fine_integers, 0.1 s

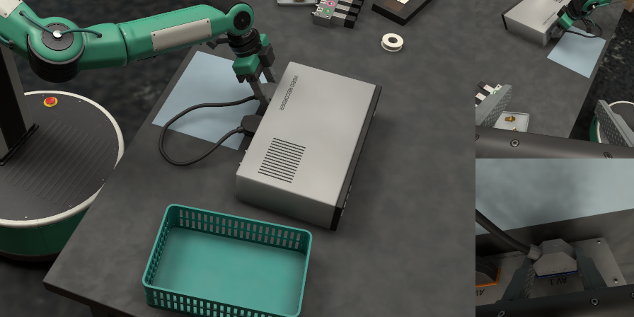R 771 28 56, 45 4 -89, -9 100 0, 51. L 568 409 304, 36 -67 -65, -90 -44 -4, 110. Camera 1109 -971 1096, -24 59 -78, 91 42 4
77118,2843,5587,-1153,26703,294,5109,56776,40854,30440,21273,-13620,10201,11000

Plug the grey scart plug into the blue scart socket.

77599,2757,5543,-1143,26546,332,4115,56956,40907,30319,21280,-13624,10189,11000
